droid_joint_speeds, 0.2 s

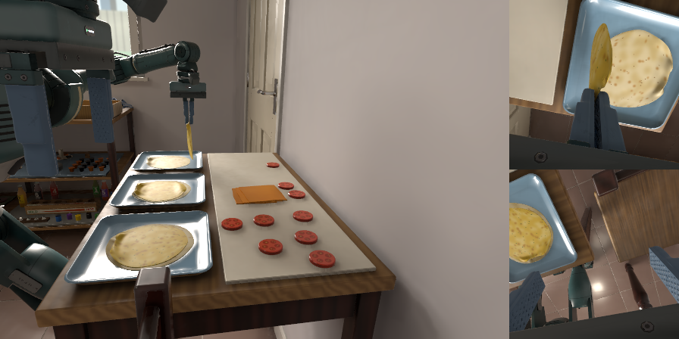R joints 134 60 -106 107 -63 105 -133, 383 -290 232, -1 0 -100, 0 -100 0, 110. L joints 137 77 -121 107 104 -101 -54, 382 405 147, -1 -1 -100, -99 -14 1, 3. Torso joints 265. Base. Camera 546 -599 310, 5 95 -31, 100 -4 3

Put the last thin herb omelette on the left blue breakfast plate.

[0.00, 0.00, 0.00, 0.00, 0.00, 0.00, 0.01, 0.00, -0.02, 0.51, 0.02, 0.59, -0.21, -0.06, 0.18, 1.00, 0.000, 0.000, 0.000, 0.00]
